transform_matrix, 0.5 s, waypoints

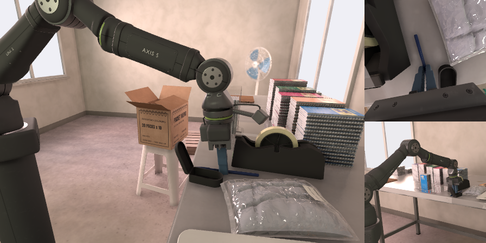R 616 493 14, 10 10 -99, 69 -72 0, 7. Camera 933 161 275, -79 53 -30, 55 83 0
matrix: 0.714 0.693 0.100 0.616 0.686 -0.721 0.099 0.493 0.141 -0.002 -0.990 0.014; gripper: 0.007

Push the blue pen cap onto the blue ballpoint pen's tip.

matrix: 0.805 0.593 -0.016 0.617 0.593 -0.805 -0.009 0.485 -0.018 -0.002 -1.000 0.079; gripper: 0.000
